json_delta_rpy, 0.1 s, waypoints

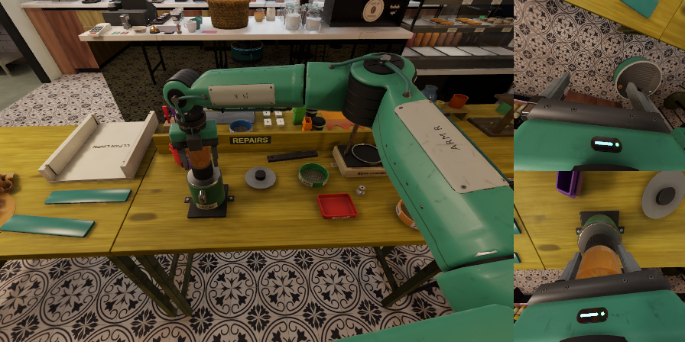R 612 63 161, -1 1 -100, 1 -100 -1, 69. L 379 571 274, 0 0 -100, 0 -100 0, 110. Base. Head -10 44. Camera 135 -11 576, 71 -13 -70, -17 -99 0

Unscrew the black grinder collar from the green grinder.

{"right": {"position": {"x": 0.0, "y": -0.1, "z": 0.0}, "rotation": {"roll": -0.6, "pitch": 0.0, "yaw": -27.0}}, "left": {"position": {"x": -0.2, "y": -0.2, "z": 0.2}, "rotation": {"roll": 0.1, "pitch": -0.1, "yaw": 0.0}}, "base": {"forward": 0.0, "left": -0.1, "turn_left": 0.0}, "head": {"pan": 0.1, "tilt": 0.0}}
